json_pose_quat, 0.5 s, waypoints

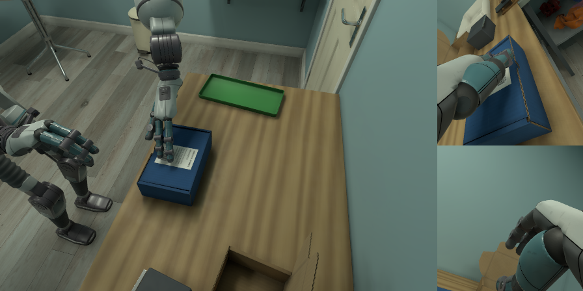R 536 -178 1024, 86 -2 -51, 50 -15 85, 49, tips 21 23 153, 30 93 154, 6 93 154. L 647 68 872, 17 3 -98, -16 99 0, 36, tips 73 -128 92, 37 -177 119, 6 -190 125. Base. Camera 915 -473 1529, -14 61 -78, 97 22 0
{"right": {"position": [0.536, -0.178, 1.024], "rotation": [0.329, 0.660, 0.564, 0.372], "gripper": 0.049, "thumb": [0.021, 0.023, 0.153], "index": [0.030, 0.093, 0.154], "middle": [0.006, 0.093, 0.154]}, "left": {"position": [0.647, 0.068, 0.872], "rotation": [0.087, -0.082, 0.993, 0.006], "gripper": 0.036, "thumb": [0.073, -0.128, 0.092], "index": [0.037, -0.177, 0.119], "middle": [0.006, -0.190, 0.125]}, "base": [0.000, 0.000, 0.000]}

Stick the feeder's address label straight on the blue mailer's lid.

{"right": {"position": [0.536, -0.179, 1.023], "rotation": [0.329, 0.660, 0.564, 0.371], "gripper": 0.050}, "left": {"position": [0.696, 0.069, 0.856], "rotation": [0.086, -0.082, 0.993, 0.008], "gripper": 0.035, "index": [0.037, -0.177, 0.120], "middle": [0.006, -0.190, 0.126]}}
